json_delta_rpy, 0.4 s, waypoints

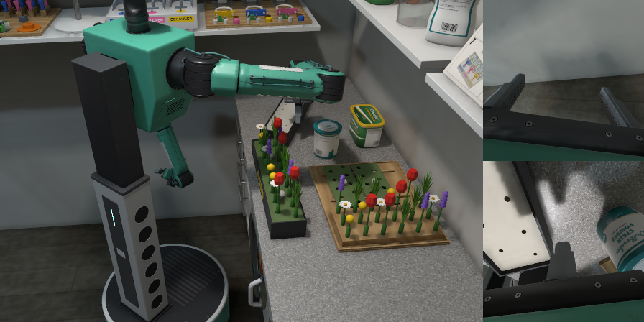R 543 -328 1015, -20 -15 -97, 29 -95 9, 0. L 330 286 587, 24 87 -44, 59 -49 -64, 110. Base. Camera -894 -1175 1939, 65 52 -56, 62 -79 -2

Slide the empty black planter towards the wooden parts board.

{"right": {"position": {"x": -11.0, "y": -2.2, "z": -30.0}, "rotation": {"roll": -0.3, "pitch": 0.7, "yaw": 0.3}}, "left": {"position": {"x": 0.3, "y": 0.4, "z": -0.5}, "rotation": {"roll": -0.3, "pitch": 0.0, "yaw": -0.2}}, "base": {"forward": 0.1, "left": -0.2, "turn_left": -0.1}}
